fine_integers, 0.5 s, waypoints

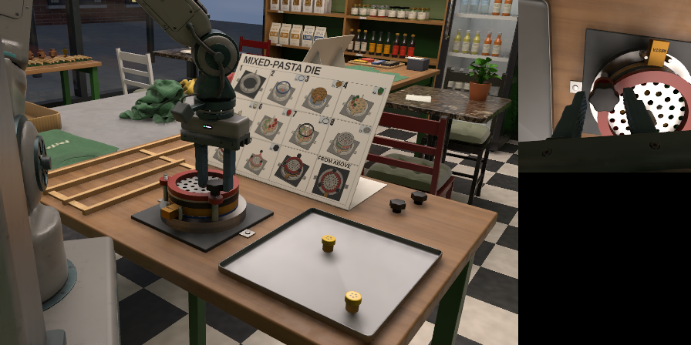R 262 -310 105, 0 -1 -100, 67 74 0, 41. Base. Camera -528 -142 437, 89 -28 -36, -29 -96 3
26184,-30959,10541,11316,29243,-108,4051,0,0,0

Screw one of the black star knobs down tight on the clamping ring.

25981,-30871,10274,-6243,30780,-144,4051,-11,-2,-2
